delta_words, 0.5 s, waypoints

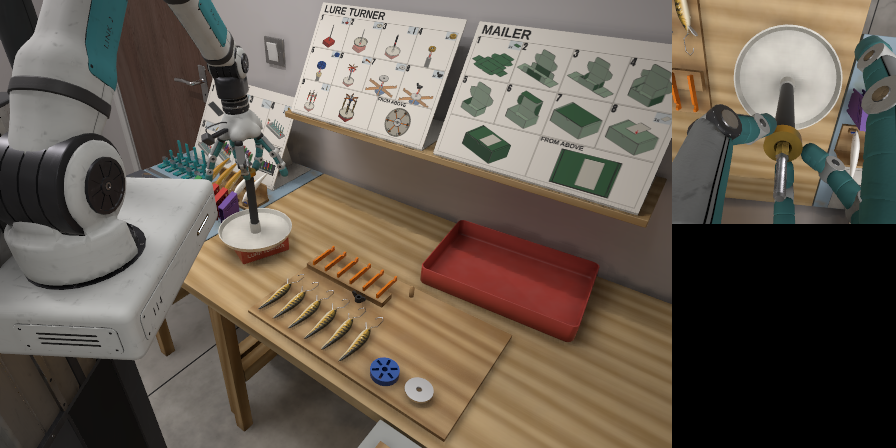R -219 511 1001, 5 100 0, -5 0 100, 34, tips 0 -24 147, 89 -29 145, 14 20 146, -15 21 148, -90 -29 145. Base. Camera 1561, 0 56 83, 100 1 0

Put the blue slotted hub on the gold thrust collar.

R right 1 up 39 ccw 1 open 34t500482500i521493486m512516501r490513499l479493486 B500500500
